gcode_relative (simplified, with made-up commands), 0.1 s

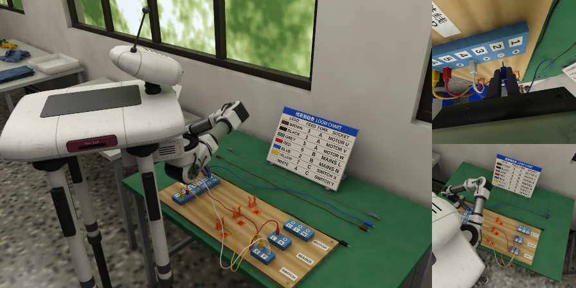R 388 338 91, 35 -61 -71, 87 49 0, 12. Base. Camera 116 -1170 1080, 18 86 -48, 97 -23 -5

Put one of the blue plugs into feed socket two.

G91 G1 X-0.2 Y0.1 Z-5.9 A0.0 B0.0 C0.0 S0.0
